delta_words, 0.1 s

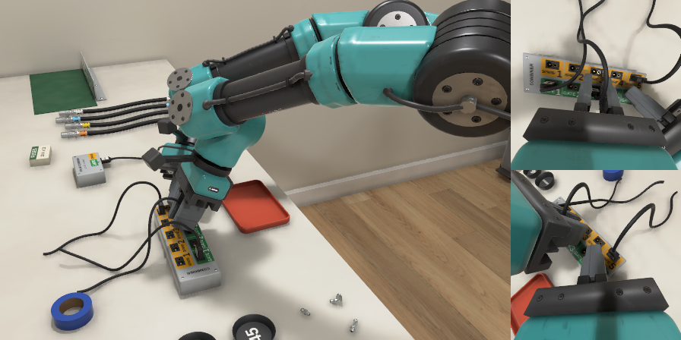R -136 497 746, -21 53 -82, -97 -1 24, 0. L -117 491 685, -45 88 -17, -36 0 93, 16. Camera 551, 1 50 87, 100 -1 0

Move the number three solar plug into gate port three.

R right 1 down 12 near 2 tipaway 1 tipright 1 open 1 L down 14 tipaway 0 close 15
